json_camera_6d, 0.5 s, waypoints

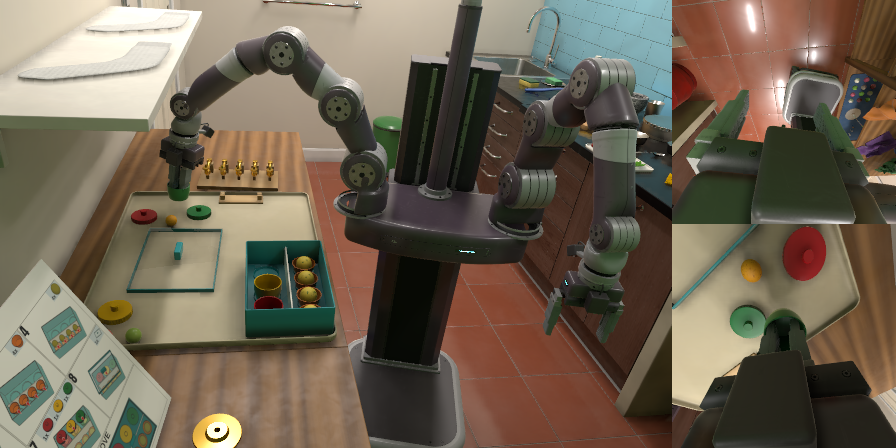R -402 -97 1321, -25 82 51, -92 -36 14, 18. L 473 210 1023, -8 86 50, -99 -13 7, 94. Base. Camera 681, 8 -86 -50
{"right": {"position": [-0.402, -0.097, 1.321], "rotation": [-0.304, 0.435, -0.847, -0.920, -0.364, 0.143], "gripper": 0.018}, "left": {"position": [0.473, 0.210, 1.023], "rotation": [-0.126, 0.489, -0.863, -0.989, -0.128, 0.071], "gripper": 0.094}, "base": [0.000, 0.000, 0.000]}

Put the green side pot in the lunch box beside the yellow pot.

{"right": {"position": [-0.310, -0.060, 1.233], "rotation": [-0.142, 0.462, -0.875, -0.960, -0.279, 0.009], "gripper": 0.021}, "left": {"position": [0.473, 0.210, 1.023], "rotation": [-0.126, 0.489, -0.863, -0.989, -0.130, 0.070], "gripper": 0.094}, "base": [0.000, 0.000, 0.000]}
